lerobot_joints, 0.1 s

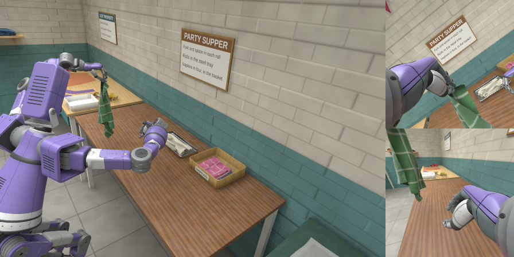R joints 113 64 -73 86 127 -57 -10, 566 -212 196, -17 57 -81, 85 50 17, 26, tips 15 26 124, 21 67 126, 4 68 125, -13 68 122. L joints 152 38 -71 94 84 -66 33, 560 42 497, 43 -26 -87, -73 46 -50, 0, tips 14 -38 124, 22 -48 125, 3 -48 126, -12 -47 121. Torso joints 342. Base. Camera -477 -1025 937, 81 36 -46, 44 -90 7
{"right_j1.pos": 112.8, "right_j2.pos": 64.1, "right_j3.pos": -72.8, "right_j4.pos": 86.4, "right_j5.pos": 127.5, "right_j6.pos": -57.2, "right_j7.pos": -9.8, "right_grip.pos": 27, "right_thumb_x.pos": 15.2, "right_thumb_y.pos": 26.1, "right_thumb_z.pos": 124.1, "right_index_x.pos": 20.9, "right_index_y.pos": 67.1, "right_index_z.pos": 125.7, "right_middle_x.pos": 4.1, "right_middle_y.pos": 67.6, "right_middle_z.pos": 124.9, "right_ring_x.pos": -12.5, "right_ring_y.pos": 67.9, "right_ring_z.pos": 121.9, "left_j1.pos": 152.5, "left_j2.pos": 38.3, "left_j3.pos": -71.4, "left_j4.pos": 94.1, "left_j5.pos": 83.6, "left_j6.pos": -66.1, "left_j7.pos": 33.4, "left_grip.pos": 0, "left_thumb_x.pos": 13.9, "left_thumb_y.pos": -38.4, "left_thumb_z.pos": 124.3, "left_index_x.pos": 22.1, "left_index_y.pos": -47.9, "left_index_z.pos": 124.9, "left_middle_x.pos": 3.4, "left_middle_y.pos": -47.9, "left_middle_z.pos": 125.6, "left_ring_x.pos": -12.1, "left_ring_y.pos": -46.9, "left_ring_z.pos": 121.3, "t1.pos": 342.1, "forward.pos": 0.0, "left.pos": 0.0, "turn_left.pos": 0.0}

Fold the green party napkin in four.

{"right_j1.pos": 112.9, "right_j2.pos": 64.0, "right_j3.pos": -72.9, "right_j4.pos": 86.4, "right_j5.pos": 127.4, "right_j6.pos": -57.2, "right_j7.pos": -9.7, "right_grip.pos": 28, "right_thumb_x.pos": 14.7, "right_thumb_y.pos": 25.2, "right_thumb_z.pos": 124.6, "right_index_x.pos": 20.9, "right_index_y.pos": 67.1, "right_index_z.pos": 125.8, "right_middle_x.pos": 4.3, "right_middle_y.pos": 67.0, "right_middle_z.pos": 125.4, "right_ring_x.pos": -13.1, "right_ring_y.pos": 67.7, "right_ring_z.pos": 121.9, "left_j1.pos": 152.4, "left_j2.pos": 38.4, "left_j3.pos": -71.4, "left_j4.pos": 94.0, "left_j5.pos": 83.7, "left_j6.pos": -66.1, "left_j7.pos": 33.3, "left_grip.pos": 0, "left_thumb_x.pos": 15.6, "left_thumb_y.pos": -48.4, "left_thumb_z.pos": 121.1, "left_index_x.pos": 20.4, "left_index_y.pos": -40.8, "left_index_z.pos": 121.9, "left_middle_x.pos": 4.3, "left_middle_y.pos": -43.7, "left_middle_z.pos": 123.4, "left_ring_x.pos": -12.1, "left_ring_y.pos": -46.8, "left_ring_z.pos": 121.3, "t1.pos": 342.1, "forward.pos": -4.4, "left.pos": -34.9, "turn_left.pos": 1.2}
